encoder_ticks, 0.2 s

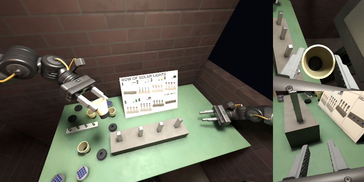R joints 69 71 -111 74 -13 71 -151, 451 -432 104, 9 94 -32, 99 -4 15, 35. L joints 88 55 -73 124 -45 48 89, 359 130 372, -43 -78 -45, -90 33 29, 54. Torso joints 703. Base. Camera 131 -2 663, 70 -1 -71, -2 -100 0
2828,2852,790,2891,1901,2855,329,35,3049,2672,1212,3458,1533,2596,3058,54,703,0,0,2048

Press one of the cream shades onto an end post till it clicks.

2828,2852,790,2890,1901,2856,329,35,3050,2631,1177,3499,1483,2499,2965,44,703,0,0,2048
